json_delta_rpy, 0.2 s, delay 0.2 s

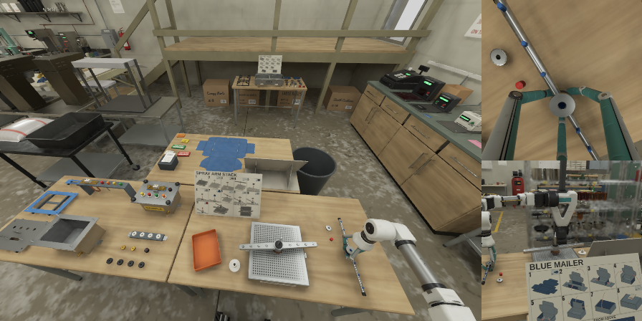R 533 -537 15, 0 0 -100, -86 -50 0, 22, tips 0 -17 199, 15 9 199, -15 9 199. Base. Camera 167 -2 984, 72 10 -68, 13 -99 -1

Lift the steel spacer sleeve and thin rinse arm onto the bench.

{"arm": {"position": {"x": 0.1, "y": -0.7, "z": 0.6}, "grip": 0.15, "thumb": {"thumb_x": 0.0, "thumb_y": -2.0, "thumb_z": 0.1}, "index": {"index_x": 1.1, "index_y": 1.7, "index_z": 0.4}, "middle": {"middle_x": -1.8, "middle_y": 1.4, "middle_z": 0.3}}}
